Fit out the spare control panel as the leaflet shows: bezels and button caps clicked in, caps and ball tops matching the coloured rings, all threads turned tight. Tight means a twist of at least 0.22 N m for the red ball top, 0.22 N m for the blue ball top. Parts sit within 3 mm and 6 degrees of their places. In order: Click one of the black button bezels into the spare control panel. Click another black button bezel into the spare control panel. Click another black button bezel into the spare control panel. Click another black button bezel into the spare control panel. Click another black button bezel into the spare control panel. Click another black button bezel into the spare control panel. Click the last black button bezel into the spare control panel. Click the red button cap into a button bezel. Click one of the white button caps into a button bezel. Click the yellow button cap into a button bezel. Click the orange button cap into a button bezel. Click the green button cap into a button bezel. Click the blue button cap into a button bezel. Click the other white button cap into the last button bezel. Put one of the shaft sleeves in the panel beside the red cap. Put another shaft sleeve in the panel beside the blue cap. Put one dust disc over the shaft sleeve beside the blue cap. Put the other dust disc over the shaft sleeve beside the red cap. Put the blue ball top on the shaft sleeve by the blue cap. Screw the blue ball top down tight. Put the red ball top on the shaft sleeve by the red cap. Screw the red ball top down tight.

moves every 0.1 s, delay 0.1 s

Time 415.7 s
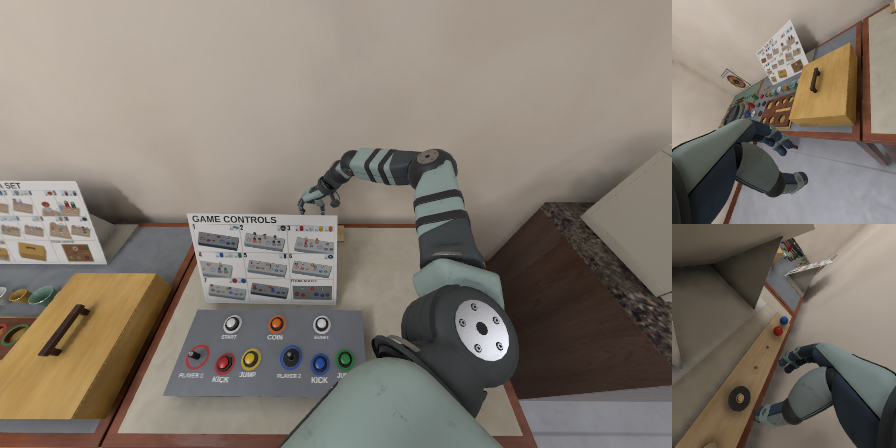C549 R479651392501600499402501522059t512504605i520575605m505575606r492534555e546570343 L365601207501600500579500438034t513484605i520438605m505438606r492466555e416563137 E458549

R501547503501509501500
R501538501500508501500
R501527500500506500500
R500513499
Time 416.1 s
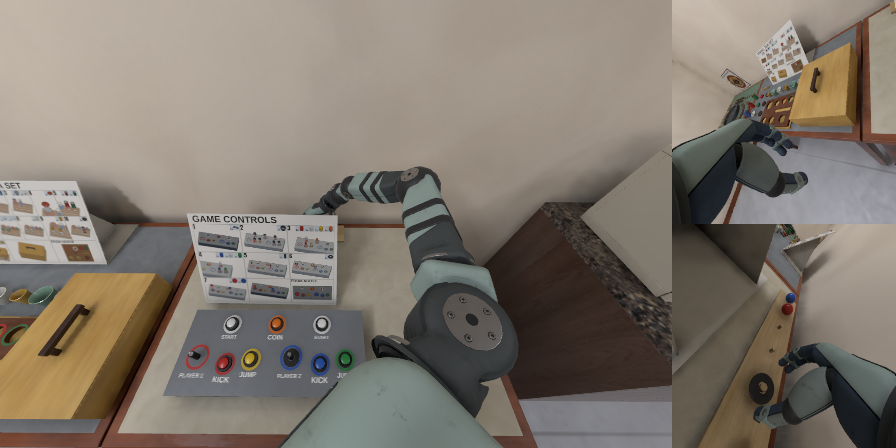C549 R479667393500600499405500532059t512504605i520575605m505575606r492534555e543578344 L365601207501600500579500438034t513484605i520438605m505438606r492466555e416563137 E458549

R500504499501501500500
hold
R501499499
hold
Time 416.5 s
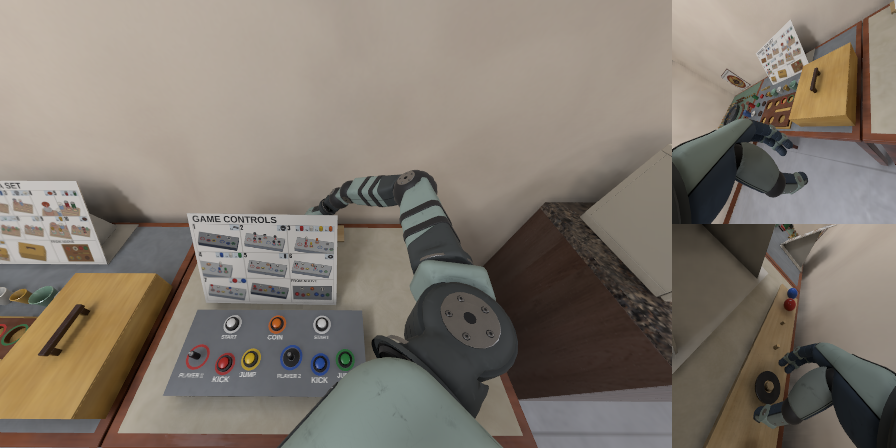C549 R479669393500600500406500534059t512504605i520575605m505575606r492534555e542580344 L365601207501600500579500438034t513484605i520438605m505438606r492466555e416563138 E458549

hold
R501503499t500502500i500497500m500497500
R502508499t500501500i500499500m500499500
R502509499t500505500i499497500m500497499r500500498
R501507499t500501500i500498500m500498500r500501500
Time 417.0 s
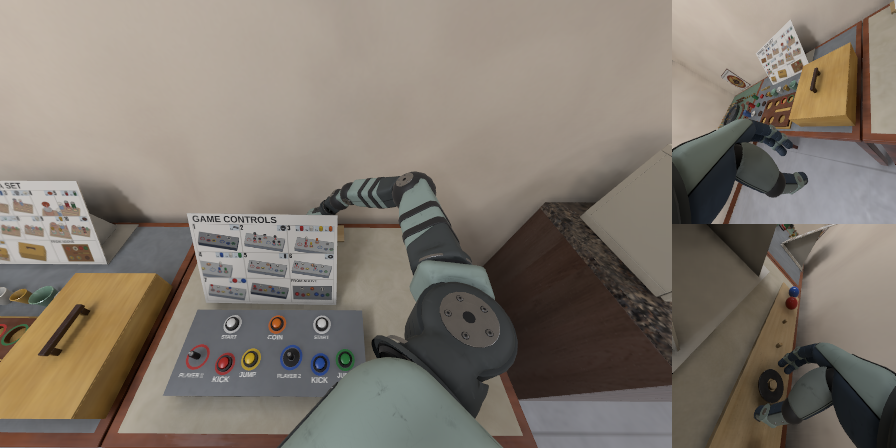C549 R480672392501600500406501534055t513505605i520573605m505573605r492534555e541582344 L365601207501600500579500438034t513484605i520438605m505438606r492466555e416563137 E458549

Rt500501500i500499500m500499500r500500501
R500501499t500505500i500497500m500497500r500500499
Rt500499500i499500500m500499500r500500501
Rt500504500i500498500m500497500r500500499
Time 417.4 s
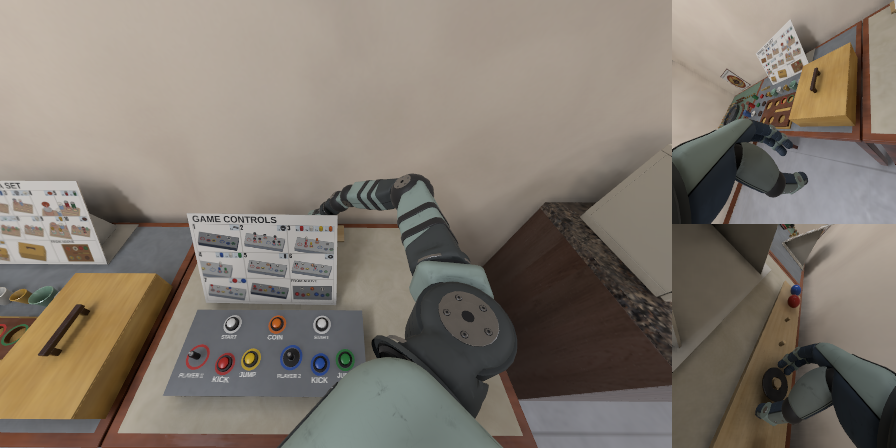C549 R479673392500600500406500534050t513508605i520571605m505571605r492534555e541582343 L365601207501600500579500438034t513484605i520438605m505438606r492466555e416563137 E458549

R501499500t500499500i500501500m500501500r500500501
hold
Rt500501500i500497500m500497500
Rt500505500i500493500m500493500
Rt500509500i500490500m500489500
